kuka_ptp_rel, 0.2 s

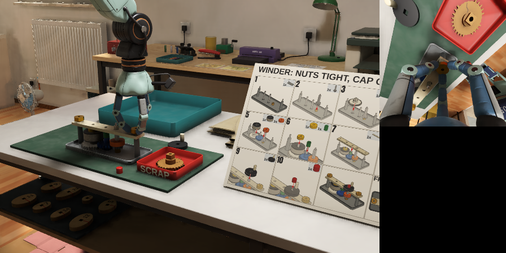R joints 12 35 99 4 39 162, 489 -106 97, 0 1 -100, -100 -5 0, 22, tips 0 -18 146, 16 10 146, -17 9 146. Torso joints 276. Base. Camera -369 -826 460, 80 52 -31, 54 -84 -1

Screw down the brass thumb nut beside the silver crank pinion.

PTP_REL {A1 0.03, A2 -0.06, A3 0.01, A4 0.16, A5 0.14, A6 0.87}
GRIP(23.8)
SET_thumb({thumb_x 0.0, thumb_y -7.9, thumb_z 2.0})
SET_index({index_x 7.6, index_y 4.3, index_z 2.6})
SET_middle({middle_x -7.4, middle_y 4.9, middle_z 2.7})
